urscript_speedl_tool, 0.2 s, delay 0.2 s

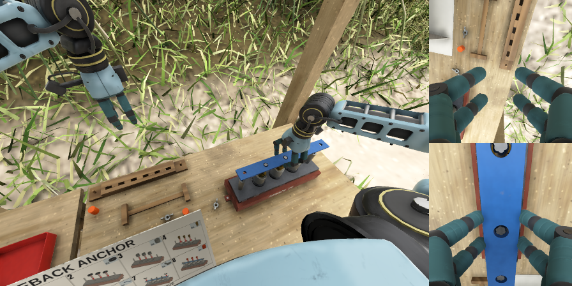R 260 475 325, -1 100 1, 37 2 -93, 35, tips 18 -25 131, 19 27 131, -19 26 131, -19 -25 131. L -243 277 319, 0 100 0, -55 0 83, 32, tips 19 24 131, 19 -24 131, -19 -24 131, -19 24 131. Base. Camera 675, 0 77 64, 100 0 0

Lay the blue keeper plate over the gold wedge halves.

speedl(in_tool([0.003, 0.002, 0.043, 0.00, 0.00, 0.00]), a=5) # right
rq_move(209) # right
set_thumb([0.000, 0.000, 0.000]) # right
set_index([0.000, 0.000, 0.000]) # right
set_middle([0.000, 0.000, 0.000]) # right
set_ring([0.000, 0.000, 0.000]) # right
speedl(in_tool([0.000, 0.000, 0.000, 0.00, 0.00, 0.00]), a=5) # left
rq_move(182) # left
set_thumb([0.000, 0.000, 0.000]) # left
set_index([0.000, 0.000, 0.000]) # left
set_middle([0.000, 0.000, 0.000]) # left
set_ring([0.000, 0.000, 0.000]) # left
set_base([0.000, 0.000, 0.00])
